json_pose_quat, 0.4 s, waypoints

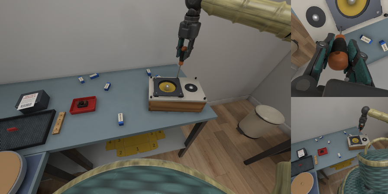R 739 -165 285, 0 -1 -100, 62 78 -1, 30. Base. Head 3 46. Camera 130 4 569, 69 4 -72, 6 -100 0
{"arm": {"position": [0.739, -0.165, 0.285], "rotation": [0.001, 0.329, 0.944, -0.004], "gripper": 0.030}, "base": [0.000, 0.000, 0.000], "head": [0.058, 0.802]}

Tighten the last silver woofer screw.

{"arm": {"position": [0.737, -0.164, 0.280], "rotation": [-0.002, 0.689, 0.725, -0.008], "gripper": 0.000}}
